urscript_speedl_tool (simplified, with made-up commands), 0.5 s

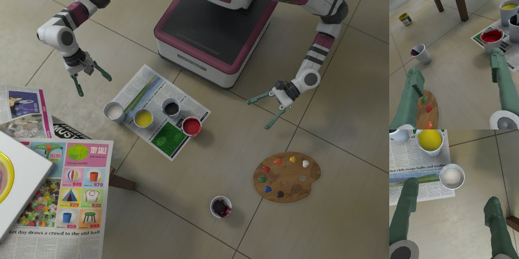R -374 968 427, 22 91 -36, -85 0 -52, 100. L 227 997 322, -78 37 -50, -50 9 86, 100. Camera 1245, -1 97 26, 100 1 0

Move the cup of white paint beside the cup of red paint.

right: speedl(in_tool([-0.038, 0.000, 0.081, 0.00, 0.00, 0.00]), a=5)
right: rq_move(0)
left: speedl(in_tool([-0.083, 0.008, 0.033, 0.00, 0.00, 0.00]), a=5)
left: rq_move(0)
